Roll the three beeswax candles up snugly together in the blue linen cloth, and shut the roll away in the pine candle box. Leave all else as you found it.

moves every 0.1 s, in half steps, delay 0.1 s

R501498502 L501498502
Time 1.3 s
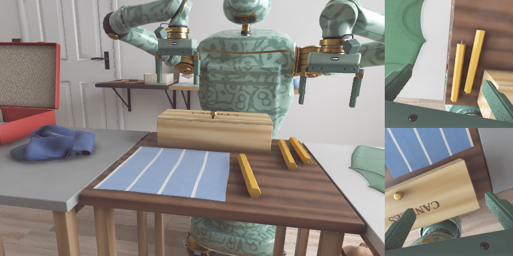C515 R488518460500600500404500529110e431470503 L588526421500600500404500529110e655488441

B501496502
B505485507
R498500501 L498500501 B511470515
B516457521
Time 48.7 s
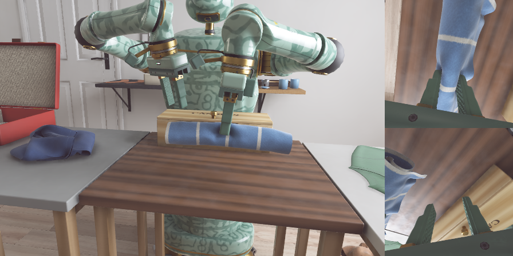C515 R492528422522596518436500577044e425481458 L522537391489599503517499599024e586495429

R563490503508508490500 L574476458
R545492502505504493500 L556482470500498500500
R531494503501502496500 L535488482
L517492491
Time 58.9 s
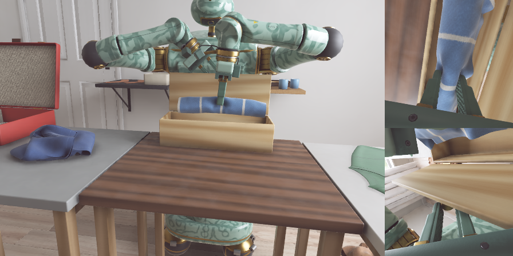C515 R524515488570571500429570504020e416496488 L522531455492599512516490598024e598486456

hold
hold
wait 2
L490516510
L479538520
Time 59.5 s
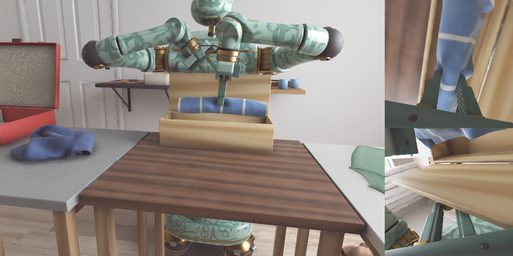C515 R524515488570571500429570504020e416496488 L522532455492599512515490598024e598486456

L481558522
L488568514
L493568507
L497558505
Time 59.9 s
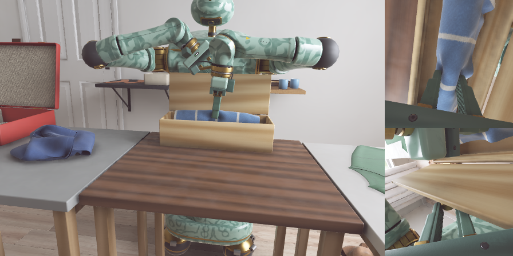C515 R524515488570571500429570504020e416496488 L519545459492599512516490598024e595493454

L500544502
L500534502e500534500
L500526500e502530502
L500524500e502522502
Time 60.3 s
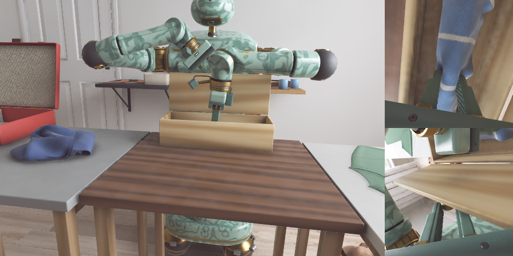C515 R524515488570571500429570504020e416496488 L519554459492599512516490598024e595501454

L500514500e500510500
Le502504500
hold
hold
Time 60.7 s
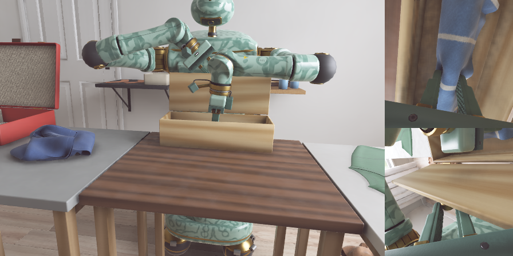C515 R524515488570571500429570504020e416496488 L518556459492599511516490598024e595504454

hold
L502502500500500500516
hold
L500498500
L500492500
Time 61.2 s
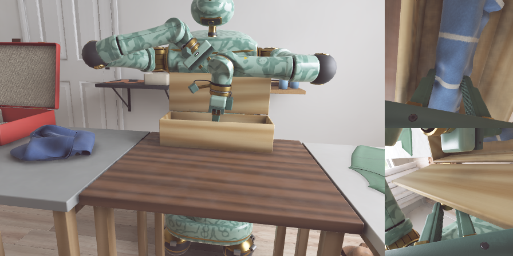C515 R524515488570571500429570504020e416496488 L519557459492599511516490598040e595504454

L500478500
L500462498
L501450494
L501444492
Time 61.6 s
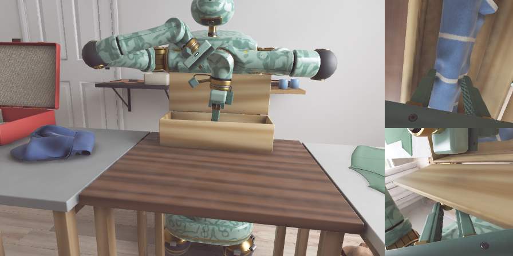C515 R524515488570571500429570504020e416496488 L518551459492599511516490598040e595501454

L504438489
L504434487
L504442489
L503456491
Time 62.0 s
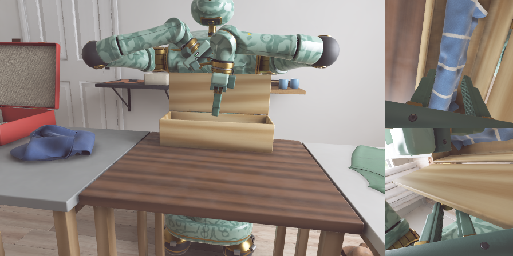C515 R524515488570571500429570504020e416496488 L519538456491599511516490598040e595492455

L503476495
hold
L500500500
hold
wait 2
